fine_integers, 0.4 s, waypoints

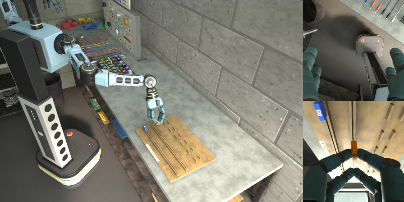R 37 -828 956, -23 -39 -89, 86 -51 0, 1, tips 19 -7 130, 19 10 131, -19 5 130, -19 -4 130. L 401 269 1262, 0 0 -100, 0 -100 0, 112, tips 19 66 131, 19 -66 131, -19 -66 131, -19 66 131. Base. Camera -776 -1250 1828, 68 39 -63, 50 -86 1
3742,-82818,95576,24698,14160,-6019,123,1862,-725,12988,1857,1018,13072,-1857,489,12975,-1857,-411,13004,40124,26899,126151,-31396,-10,33,11170,1858,6610,13105,1857,-6607,13105,-1857,-6607,13105,-1857,6613,13102,0,0,0

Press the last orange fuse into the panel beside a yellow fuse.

13243,-69242,96709,24645,14090,-5852,0,1862,2242,10888,1857,-3222,9393,-1857,-3412,9348,-1857,3527,9299,40113,26954,126144,-31406,-9,17,11170,1858,6610,13105,1857,-6607,13105,-1857,-6607,13105,-1857,6613,13102,0,-1,1
